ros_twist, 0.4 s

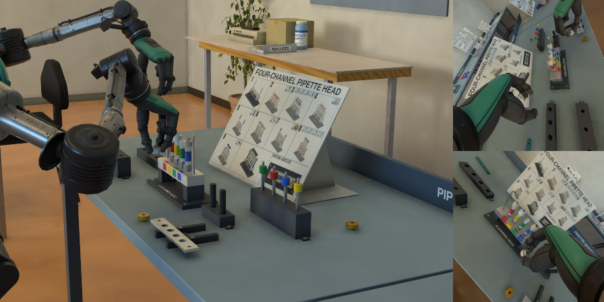R 475 -93 145, 0 1 -100, 94 33 1, 14, tips 15 30 125, 24 59 125, 6 60 126, -9 41 61, -21 40 55. L 579 206 221, 1 0 -100, -51 86 0, 33, tips 15 -23 125, 23 -71 125, 6 -71 126, -10 -40 66, -21 -39 60. Base. Camera -67 -1651 548, 41 88 -24, 91 -42 0

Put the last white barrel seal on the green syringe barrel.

right_twist: {linear: {x: 0.154, y: 0.112, z: 0.077}, angular: {x: 0.00, y: 0.02, z: -0.23}}
right_gripper: {position: 0.000}
right_thumb: {thumb_x: 0.000, thumb_y: 0.000, thumb_z: 0.000}
right_index: {index_x: 0.000, index_y: 0.000, index_z: 0.000}
right_middle: {middle_x: 0.000, middle_y: 0.000, middle_z: 0.000}
right_ring: {ring_x: 0.000, ring_y: 0.000, ring_z: 0.000}
right_little: {little_x: 0.000, little_y: 0.000, little_z: 0.000}
left_twist: {linear: {x: 0.000, y: 0.000, z: 0.000}, angular: {x: 0.00, y: 0.00, z: 0.00}}
left_gripper: {position: 0.034}
left_thumb: {thumb_x: 0.000, thumb_y: 0.000, thumb_z: 0.000}
left_index: {index_x: 0.000, index_y: 0.000, index_z: 0.000}
left_middle: {middle_x: 0.000, middle_y: 0.000, middle_z: 0.000}
left_ring: {ring_x: 0.000, ring_y: 0.000, ring_z: 0.000}
left_little: {little_x: 0.000, little_y: 0.000, little_z: 0.000}
cmd_vel: {linear: {x: 0.000, y: 0.000}, angular: {z: 0.000}}
